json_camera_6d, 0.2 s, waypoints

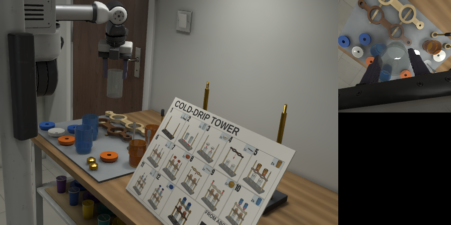R -191 -134 1331, -8 85 53, 100 7 4, 55. Base. Camera 548, 8 -95 -30
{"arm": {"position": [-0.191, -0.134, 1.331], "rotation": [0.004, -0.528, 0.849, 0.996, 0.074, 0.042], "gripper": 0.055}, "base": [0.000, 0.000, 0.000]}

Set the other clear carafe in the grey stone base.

{"arm": {"position": [-0.066, -0.169, 1.239], "rotation": [-0.039, -0.532, 0.846, 0.995, 0.055, 0.080], "gripper": 0.047}, "base": [0.000, 0.000, 0.000]}
